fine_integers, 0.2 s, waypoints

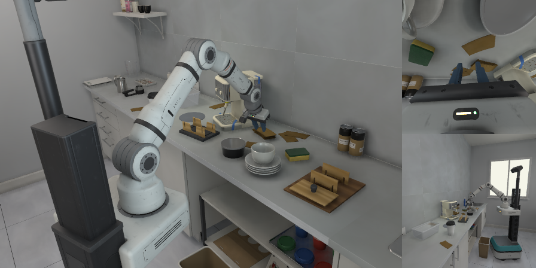R 769 -79 126, 46 0 -89, 10 99 5, 30. Base. Camera -544 -682 758, 74 53 -41, 56 -83 -6
76914,-7907,12618,1447,26571,307,3025,0,0,0

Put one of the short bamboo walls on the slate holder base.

75960,-11954,12394,3926,26458,-143,3025,-1,0,0
